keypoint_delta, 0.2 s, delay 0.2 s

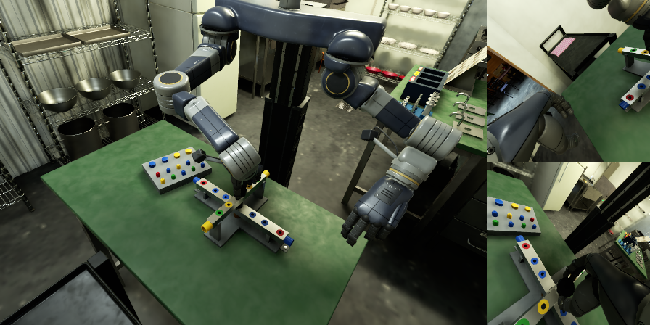R 24 553 539, 0 100 0, 21 0 98, 34, tips 14 20 124, 24 69 126, 6 70 126, -10 40 66, -21 39 59. L 277 469 349, -1 100 0, 75 1 66, 37, tips 15 -21 125, 23 -72 125, 6 -73 125, -10 -40 66, -21 -39 60. Base. Camera 1527, 4 64 77, 100 -6 0

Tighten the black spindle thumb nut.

R499500500488500527514499473t503527493i498487496m500487495r500500497l500500497 L500500500500500501500500501t500501500i500500500m500500500r500500500l500500500 B500500500
